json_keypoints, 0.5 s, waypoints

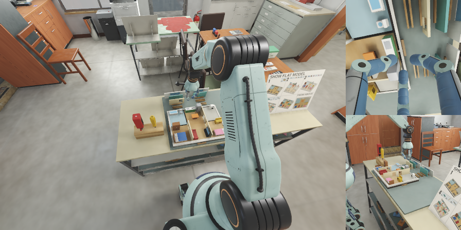R 581 -11 153, 0 0 -100, 76 -65 0, 25, tips 0 -21 146, 18 11 147, -17 10 146. Base. Camera 39 198 774, 55 -9 -83, -17 -99 0
{"arm": {"points": [580.7, -11.6, 272.9, 563.6, 3.6, 153.0, 597.9, -25.8, 152.9], "thumb": [0.0, -20.8, 146.3], "index": [17.9, 10.8, 146.6], "middle": [-17.5, 10.0, 146.2]}, "base": [0.0, 0.0, 0.000]}

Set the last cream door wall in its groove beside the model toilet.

{"arm": {"points": [647.0, 62.1, 240.8, 624.1, 62.2, 120.9, 669.7, 60.9, 120.8], "index": [17.1, 10.1, 146.8], "middle": [-16.9, 10.2, 146.2]}}
